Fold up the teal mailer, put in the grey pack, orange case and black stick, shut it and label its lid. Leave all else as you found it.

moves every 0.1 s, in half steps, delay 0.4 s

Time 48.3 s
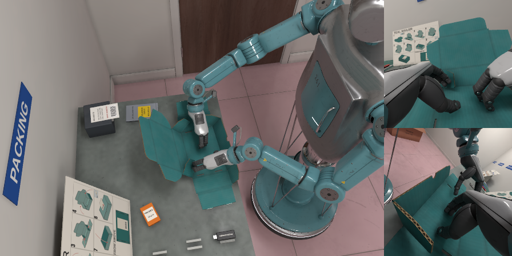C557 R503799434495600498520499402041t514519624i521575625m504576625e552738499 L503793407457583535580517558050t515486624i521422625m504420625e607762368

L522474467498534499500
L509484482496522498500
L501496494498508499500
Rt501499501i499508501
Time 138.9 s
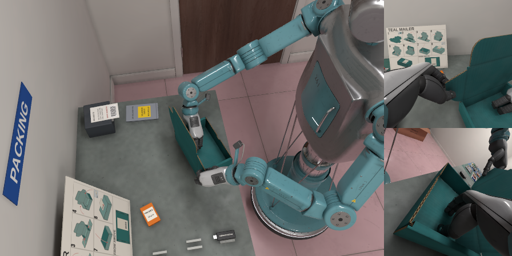C557 R496799431489599495526498404035t516524623i521574625m504575625e551736489 L504769382474579555589498545000t516461624i521447625m504447625e604753342

L513502514502460501500
L512500516502460501500
L510500519503460504500
L508500523503460504500e502514551
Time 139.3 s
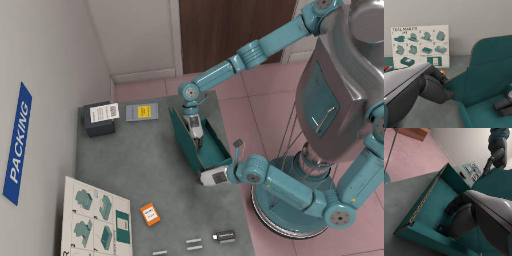C557 R496799431489599495526498404035t516524623i521574625m504575625e551736489 L505769383467579552584499555000t515461624i521448625m504448626e606756347

L507500524504460502500e489504533
L504498527501460503500e478498524
L503498529501460503500e470494522
L502498530501462503500e468494530
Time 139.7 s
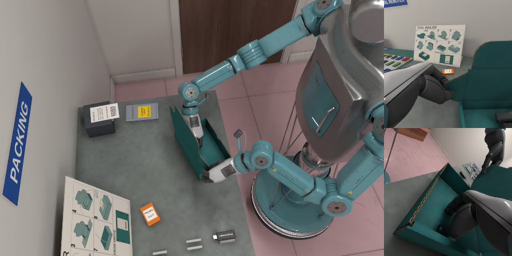C557 R496799431489599495526498404035t516524623i521573625m504575625e551736489 L508769385452578541564499577000t514461624i520448625m504447626e609761359

L500500530503462504500e472496548
L497498526501468503500
L496498516501482503500
hold
